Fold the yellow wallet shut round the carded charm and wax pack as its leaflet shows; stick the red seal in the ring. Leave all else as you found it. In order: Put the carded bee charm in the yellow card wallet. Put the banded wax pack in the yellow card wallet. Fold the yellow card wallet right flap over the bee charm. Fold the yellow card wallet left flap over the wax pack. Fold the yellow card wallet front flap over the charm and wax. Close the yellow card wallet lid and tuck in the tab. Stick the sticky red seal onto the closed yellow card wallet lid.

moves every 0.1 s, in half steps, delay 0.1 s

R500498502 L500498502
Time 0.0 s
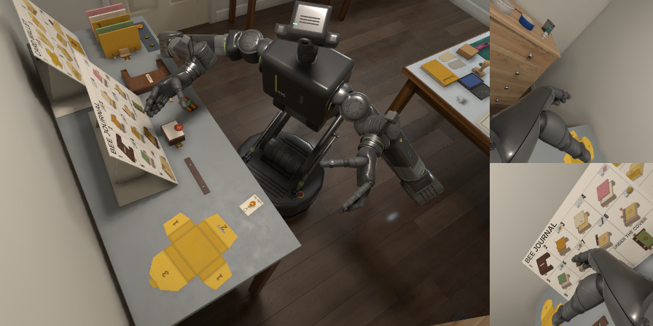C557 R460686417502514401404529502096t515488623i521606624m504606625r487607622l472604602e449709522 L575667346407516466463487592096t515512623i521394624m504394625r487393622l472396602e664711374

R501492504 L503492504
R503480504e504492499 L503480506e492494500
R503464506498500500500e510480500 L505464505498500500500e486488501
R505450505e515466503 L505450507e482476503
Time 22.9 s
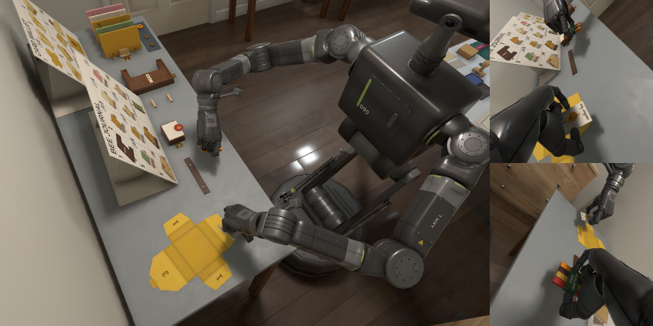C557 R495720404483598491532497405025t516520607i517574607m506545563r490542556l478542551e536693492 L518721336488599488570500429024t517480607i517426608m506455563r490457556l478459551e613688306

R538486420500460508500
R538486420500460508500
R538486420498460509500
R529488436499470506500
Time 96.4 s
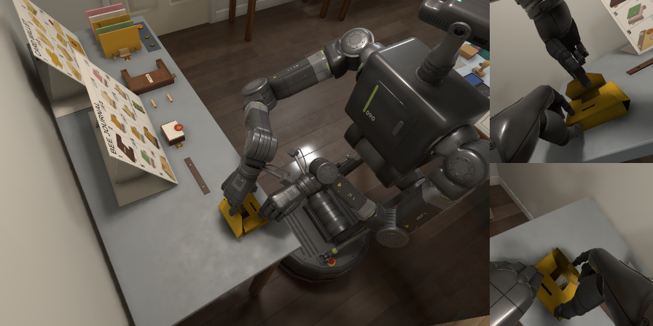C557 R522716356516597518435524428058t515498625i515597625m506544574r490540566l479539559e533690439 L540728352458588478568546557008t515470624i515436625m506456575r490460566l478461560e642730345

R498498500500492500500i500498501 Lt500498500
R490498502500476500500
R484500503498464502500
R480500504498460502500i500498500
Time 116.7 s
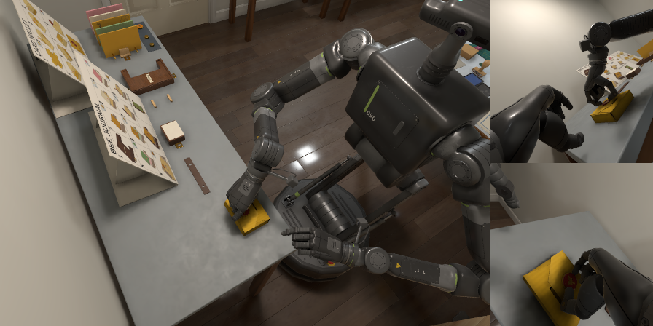C557 R523729354500600500440500420015t517526607i517568607m506544566r490542559l478541553e542704449 L557717329423562518560579486032t515486624i515421625m506456575r490460566l478461560e683702300

Ri501495498r500501499l500500499
R500498502500500500500m500501498r500501498
Rm500501498r500500498
Rr500500498l500501499
hold
Rt500503499i500497499
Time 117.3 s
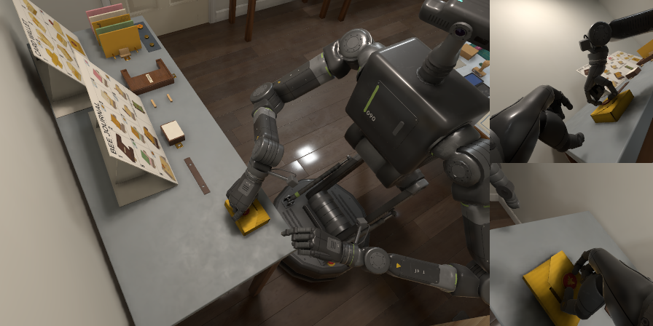C557 R523729354500600500440500420016t517526607i517568607m506545563r490543556l478542552e542704449 L557717328423562518560579486032t515486624i515421625m506456575r490460566l478461560e683702300

Rt500501500i500499500r500500501l500499501
Rt500499500i500501500m500500501
Rt500498500i500502500
Rt500497500i500503500
Rt499494500i499506500m500499503r500500502l501500502
Rm500499505r500498503l501499504
Rm500500506r500499503
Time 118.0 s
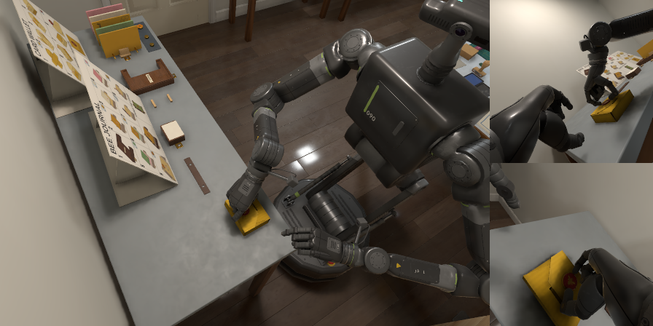C557 R523729354500600500440500420022t516521607i517572607m506544566r490542558l478541553e542704449 L557717328423562518560579486032t515486624i515421625m506456575r490460566l478461560e683702300

Rm500500506r500497504l500500503
Rm500499505r500498504l500500502
Rm500499503
Rr500500502l500500502
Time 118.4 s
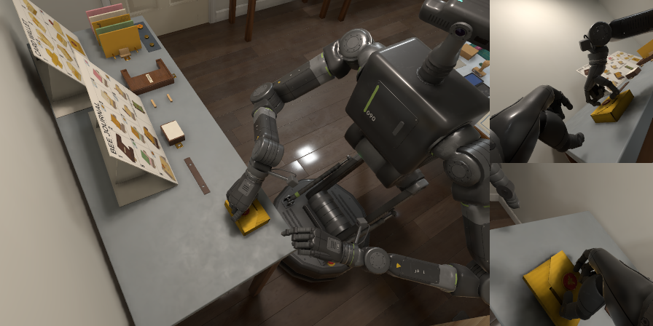C557 R523729354500600500440500420025t516520607i516574607m506544573r490539563l478540557e542704449 L557717328423562518560579486032t515486624i515421625m506456575r490460566l478461560e683702300

hold
Rr500501501
R498496500r500501501l501499501
R500490500
R500486500r500500501
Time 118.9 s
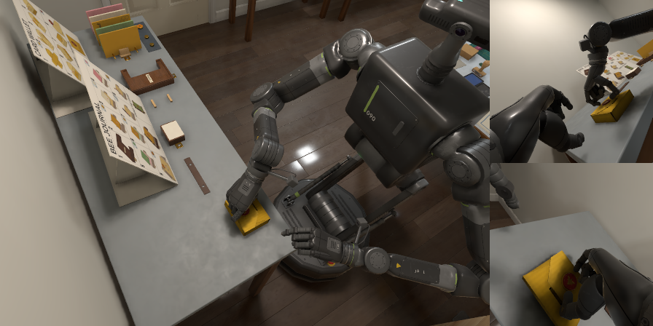C557 R523728354500600500440500420024t516520607i516574607m506543574r490540565l478539559e542704449 L557717328423562518560579486032t515486624i515421625m506456575r490460566l478461560e683702300

R502488500
hold
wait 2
Rt501504499i501496500
Rt501509499i501490500
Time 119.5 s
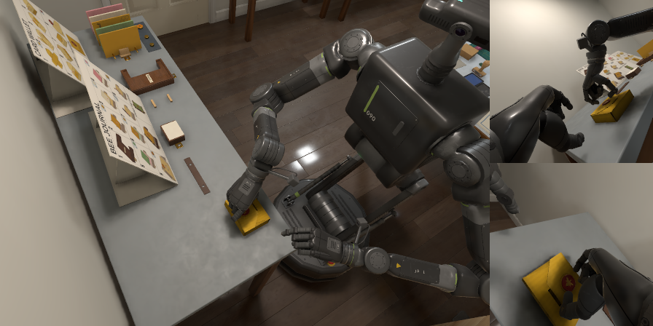C557 R524727353500600500440500420024t516520607i516574607m506543574r490540566l479539560e541703448 L557717328423562518560579486032t515486624i515421625m506456575r490460566l478461560e683702300

Rt501511500i501488501
Rt501509500i501490500
Rt501506500i501495500
Rt500497500i500498499
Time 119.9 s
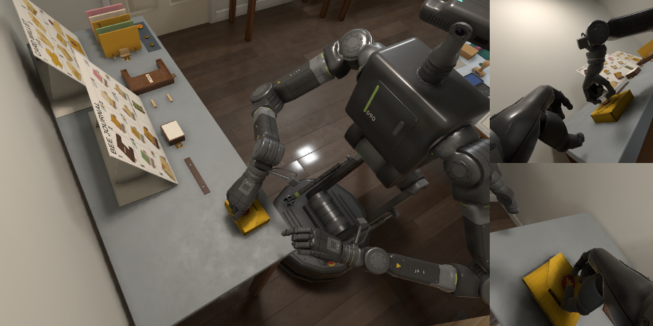C557 R524727353500600500440500420007t517531606i518562608m506543574r490540566l479539560e541703448 L557717328423562518560579486032t515486624i515421625m506456575r490460566l478461560e683702300

Rt500499498i501494497m500500499r500501498l500500498
Rt500498500i500499500m500500501r500501500l501500500
Rt500503500l500500501
Rt500501501i500501501m500500501r500500501l500500501
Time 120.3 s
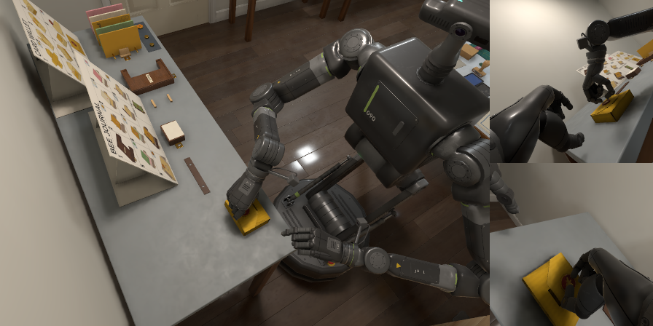C557 R524727353500600500440500420006t517530605i519558606m506543573r490541565l479539559e541703448 L557717328423562518560579486032t515486624i515421625m506456575r490460566l478461560e683702300

Rt501506498i501495498m500500498r500500498l500500498
Rt500501500i500501500m500501500r500499500l500500499
Rt500501501m500500501l500500501
Rm500500501l500500501
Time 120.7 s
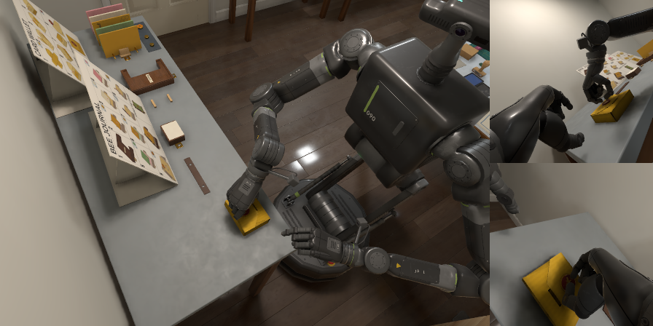C557 R524727353500600500440500420001t518534605i519557606m506543573r490540565l479539558e541703448 L557717328423562518560579486032t515486624i515421625m506456575r490460566l478461560e683702300

R498500502
R498506502
R500510502
R500512502
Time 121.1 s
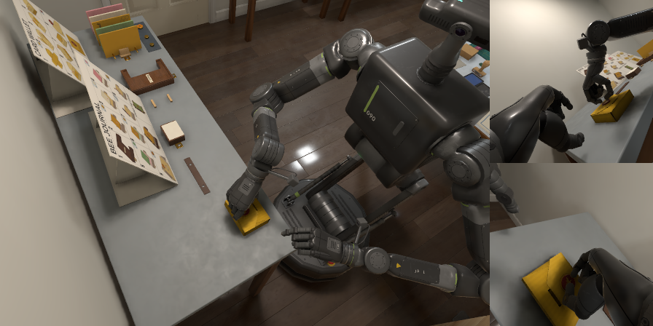C557 R523727353500600500440500420004t518533607i518561607m506543574r490540566l479539559e541704449 L557717328423562518560579486032t515486624i515421625m506456575r490460566l478461560e683702300

R500510502
R500510502
R500510502502500500500t500499500
Ri499500501
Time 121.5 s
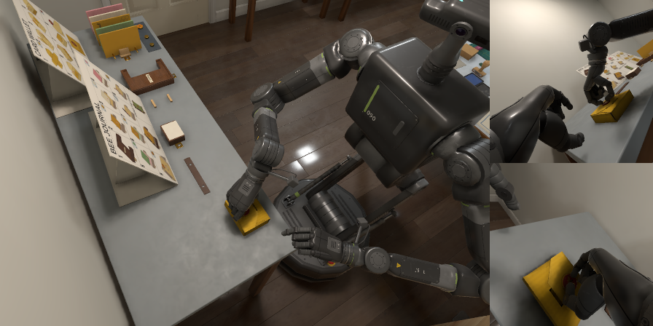C557 R524728353500600499440499420003t518534606i518561607m506543574r490540566l479539559e542704449 L557717329423562518560579486032t515486624i515421625m506456575r490460566l478461560e683702300

hold
Rt500499501
Ri499501502
R501506504t500497501i499504502
R503482516496498503500t500491501i498511502
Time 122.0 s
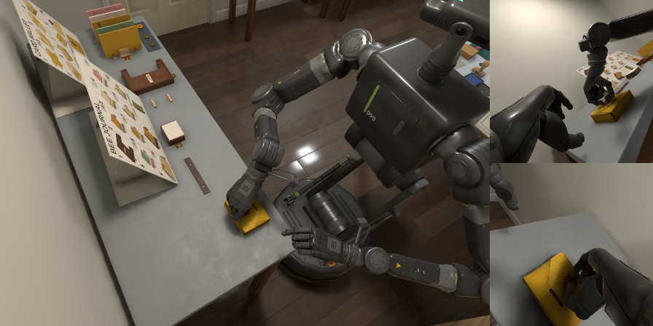C557 R523728353500600500440499420004t517533606i518560607m506543574r490540566l479539559e542704449 L557717329423562518560579486032t515486624i515421625m506456575r490460566l478461560e683702300

R506450529489496506500t499484501i497518502
R509436547480494512500t497483502i497520501
R514444565476492515500t497486509i498516509
R516456576473492517500t499487514i499514516
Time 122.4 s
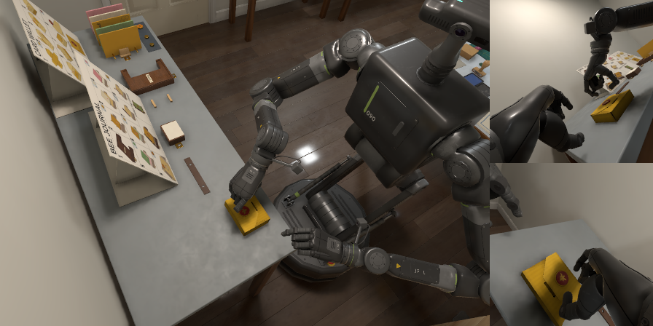C557 R525719361493599488444486418034t515514610i515583612m506543574r490540566l479539559e542704460 L557717328423562518560579486032t515486624i515421625m506456575r490460566l478461560e683702300

R517462578473490517500t499486515i500511514
R516466576473490517500t504489509
R516466576473490517500t501494503
R516466576473490517500
